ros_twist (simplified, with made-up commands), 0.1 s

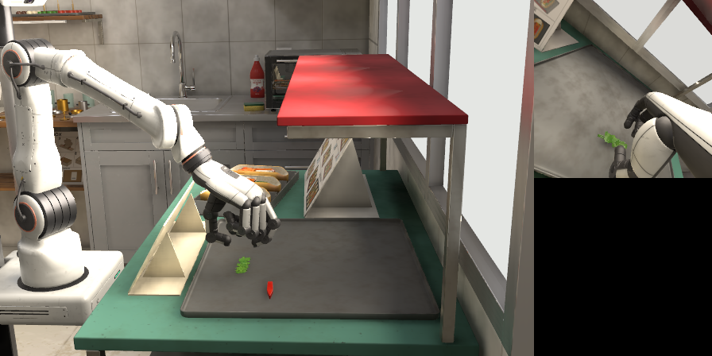R 559 -183 46, -1 -6 -100, 100 -10 0, 24, tips 23 36 155, 23 100 156, 9 62 105, -14 57 94, -31 55 85. Base. Camera 720 -1406 540, -8 96 -27, 100 8 -2

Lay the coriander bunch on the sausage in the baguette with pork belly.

twist: {linear: {x: 0.014, y: -0.008, z: -0.023}, angular: {x: 0.10, y: -0.01, z: 0.48}}
gripper: {position: 0.023}
thumb: {thumb_x: 0.000, thumb_y: 0.000, thumb_z: 0.000}
index: {index_x: 0.005, index_y: -0.021, index_z: -0.006}
middle: {middle_x: 0.000, middle_y: 0.000, middle_z: 0.000}
ring: {ring_x: 0.000, ring_y: 0.000, ring_z: 0.000}
little: {little_x: 0.000, little_y: 0.000, little_z: 0.000}
cmd_vel: {linear: {x: 0.000, y: 0.000}, angular: {z: 0.00}}
